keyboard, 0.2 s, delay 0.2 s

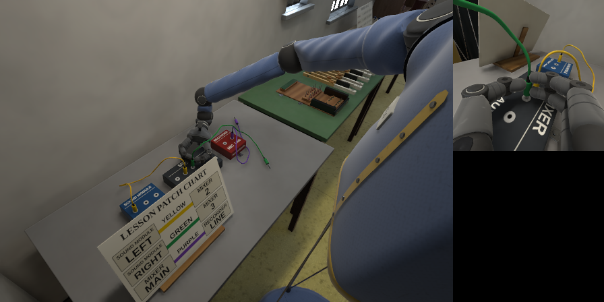R -116 796 773, -15 18 -97, -99 -4 15, 5, tips 0 -16 159, 15 11 160, -15 13 161. Base. Camera 1665, 2 69 73, 100 -4 0

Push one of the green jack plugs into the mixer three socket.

> f10 x5 thumb 0 3 -3 index 0 -2 -2 middle 0 -3 -2
